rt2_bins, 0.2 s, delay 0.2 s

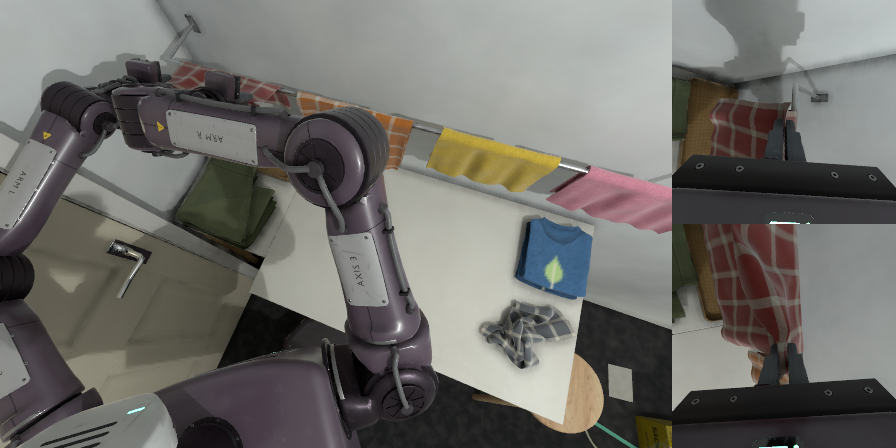R 659 -100 467, 63 -34 -70, 55 -44 71, 9. L 791 76 462, 82 -11 -56, 48 -38 79, 2. Base. Camera 141 -205 988, 33 -1 -94, -28 -96 -9

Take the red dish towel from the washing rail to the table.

0 113 135 128 130 133 127 244 114 135 128 131 136 124 255 128 128 128
